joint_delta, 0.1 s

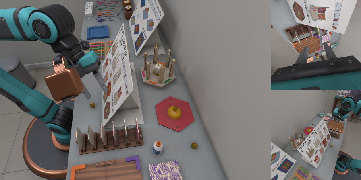R joints -10 -35 117 -14 72 70, 396 5 278, 46 -16 -88, 78 54 31, 50. Base. Camera 647 -237 700, -25 55 -79, 92 39 -2

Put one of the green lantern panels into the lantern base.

R537500545421523476500 B500500500
